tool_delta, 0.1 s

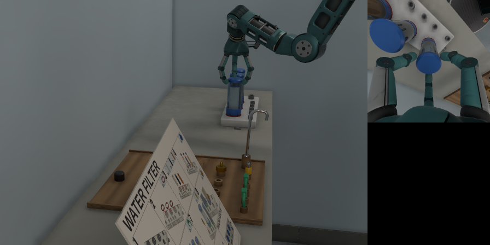R 194 386 1696, 1 100 0, -5 0 -100, 58, tips 0 -37 152, 32 18 153, -33 19 152. Base. Camera 554, 0 31 95, 100 -1 0

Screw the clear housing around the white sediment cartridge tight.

R501500500500499454500t500501500i499499500m500500500 B500500500
